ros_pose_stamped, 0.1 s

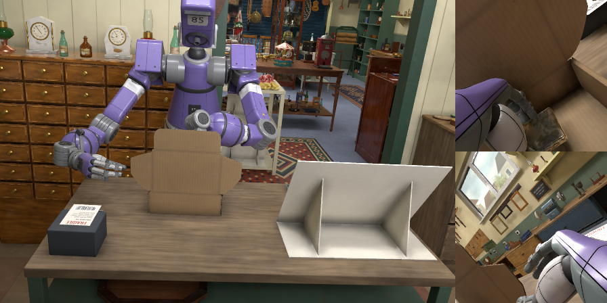R 605 -209 142, 2 98 -17, 99 1 17, 35, tips 15 22 125, 24 72 125, 6 72 125, -10 40 66. L 545 1 63, 2 1 -100, -100 2 -2, 49, tips 14 -14 125, 23 -78 126, 6 -78 125, -10 -43 56. Base. Camera 1776 22 630, -94 7 -33, 5 100 7
right_pose: {position: {x: 0.6051, y: -0.2087, z: 0.1419}, orientation: {x: -0.499, y: -0.581, z: -0.496, w: 0.410}}
right_gripper: {position: 0.0347}
right_thumb: {thumb_x: 0.0151, thumb_y: 0.0221, thumb_z: 0.1246}
right_index: {index_x: 0.0237, index_y: 0.0718, index_z: 0.1254}
right_middle: {middle_x: 0.0060, middle_y: 0.0718, middle_z: 0.1254}
right_ring: {ring_x: -0.0103, ring_y: 0.0403, ring_z: 0.0661}
left_pose: {position: {x: 0.5453, y: 0.0015, z: 0.0631}, orientation: {x: -0.701, y: 0.713, z: -0.004, w: 0.009}}
left_gripper: {position: 0.0489}
left_thumb: {thumb_x: 0.0143, thumb_y: -0.0138, thumb_z: 0.1247}
left_index: {index_x: 0.0232, index_y: -0.0775, index_z: 0.1255}
left_middle: {middle_x: 0.0060, middle_y: -0.0779, middle_z: 0.1253}
left_ring: {ring_x: -0.0099, ring_y: -0.0430, ring_z: 0.0559}
base: {forward: 0.0000, left: 0.0000, turn_left: 0.000}

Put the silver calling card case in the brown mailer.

right_pose: {position: {x: 0.6050, y: -0.2086, z: 0.1422}, orientation: {x: -0.498, y: -0.581, z: -0.496, w: 0.410}}
right_gripper: {position: 0.0350}
right_thumb: {thumb_x: 0.0152, thumb_y: 0.0218, thumb_z: 0.1246}
right_index: {index_x: 0.0237, index_y: 0.0720, index_z: 0.1259}
right_ring: {ring_x: -0.0103, ring_y: 0.0398, ring_z: 0.0658}
left_pose: {position: {x: 0.5463, y: 0.0024, z: 0.0301}, orientation: {x: -0.700, y: 0.714, z: -0.006, w: 0.009}}
left_gripper: {position: 0.0342}
left_thumb: {thumb_x: 0.0153, thumb_y: -0.0322, thumb_z: 0.1224}
left_index: {index_x: 0.0225, index_y: -0.0678, index_z: 0.1243}
left_middle: {middle_x: 0.0058, middle_y: -0.0691, middle_z: 0.1234}
left_ring: {ring_x: -0.0099, ring_y: -0.0426, ring_z: 0.0561}
base: {forward: 0.0000, left: 0.0001, turn_left: 0.000}
